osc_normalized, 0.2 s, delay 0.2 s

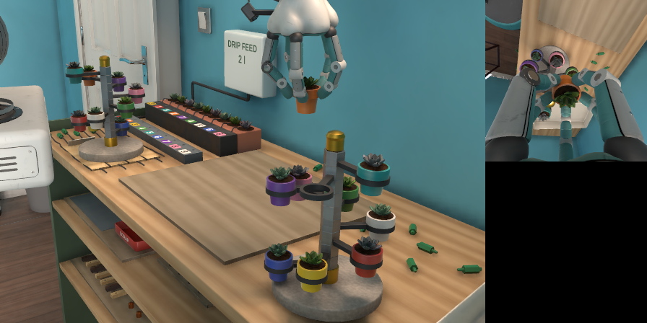R 557 -62 324, 12 4 -99, 93 -36 10, 40, tips 0 -27 146, 26 -9 146, 16 23 146, -17 23 146, -26 -9 146. Camera 160 -844 504, 33 89 -33, 94 -35 0

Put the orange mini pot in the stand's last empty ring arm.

[-0.109, -0.293, -0.048, 0.000, 0.001, -0.034, 0.68, 0.000, 0.000, 0.000, 0.000, 0.000, 0.000, 0.000, 0.000, 0.000, 0.000, 0.000, 0.000, 0.000, 0.000, 0.000]
